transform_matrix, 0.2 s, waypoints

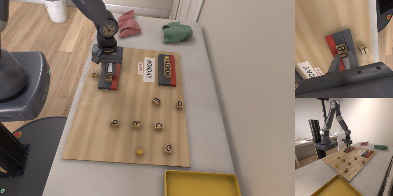R 405 98 47, 0 0 -100, -98 18 0, 27. Camera 414 -495 647, 17 59 -79, 98 -15 10
matrix: -0.180 -0.984 0.002 0.405 -0.984 0.180 0.002 0.098 -0.002 -0.001 -1.000 0.047; gripper: 0.027

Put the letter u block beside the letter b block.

matrix: -0.180 -0.984 0.002 0.405 -0.984 0.180 0.002 0.098 -0.002 -0.002 -1.000 0.043; gripper: 0.019
